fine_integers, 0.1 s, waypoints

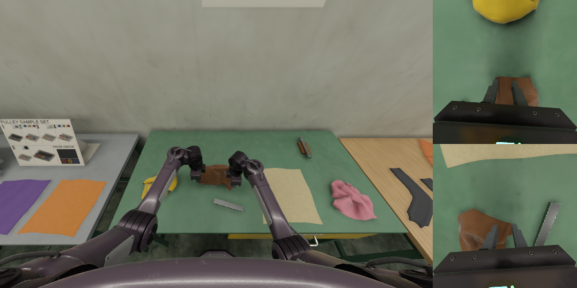R 490 -94 931, 1 0 -100, -100 2 -1, 30. L 521 98 930, 1 -1 -100, 100 -2 1, 30. Base. Head 0 49. Camera 134 0 1652, 66 0 -75, 0 -100 0
48999,-9402,93058,-21968,22351,-140,3033,52064,9798,92967,22387,21864,75,2970,0,0,0,-16,8494

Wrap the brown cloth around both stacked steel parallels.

48999,-9402,92858,-22004,22347,-92,3033,52063,9398,92767,22419,21880,-2,2970,-41,44,4,-45,8470
